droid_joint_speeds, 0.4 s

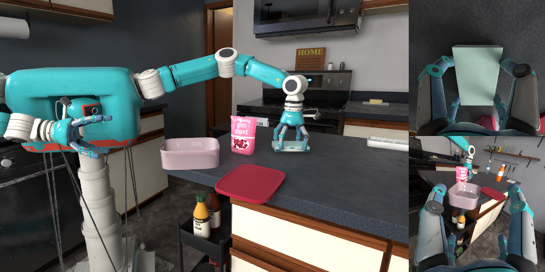R joints 89 36 -94 121 141 21 67, 357 140 117, 8 99 -15, 83 -15 -54, 126, tips 0 -73 123, 73 0 123, 0 73 123, -73 0 123. L joints 80 109 -109 65 -59 71 -6, 299 772 23, 0 -1 -100, 87 50 -1, 96, tips 0 55 124, 54 0 124, 0 -54 124, -54 0 123. Torso joints 418. Camera 1076 301 299, -95 18 -27, 19 98 -2

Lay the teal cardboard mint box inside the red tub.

[0.00, 0.00, 0.00, -0.01, 0.00, 0.00, 0.00, 0.00, 0.000, 0.000, 0.000, 0.000, 0.000, 0.000, 0.000, 0.000, 0.000, 0.000, 0.000, 0.000, 0.28, -0.14, 0.20, -0.20, -0.23, 0.43, 0.16, 0.36, 0.000, 0.000, 0.000, 0.000, 0.000, 0.000, 0.000, 0.000, 0.000, 0.000, 0.000, 0.000, 0.000]
